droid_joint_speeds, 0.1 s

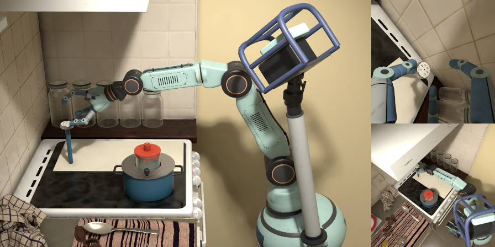R joints 4 9 77 2 19 59, 719 -39 1109, 88 -5 -47, 19 -88 43, 75, tips 0 -46 147, 39 23 146, -39 22 147. Torso joints 77. Base. Camera 330 1654 1898, -1 -90 -44, -100 0 0

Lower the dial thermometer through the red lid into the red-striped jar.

[0.00, 0.00, 0.00, 0.00, 0.00, 0.00, 0.47, 0.000, 0.000, 0.000, 0.000, 0.000, 0.000, 0.000, 0.000, 0.000, 0.000, 0.000, 0.000, 0.00]
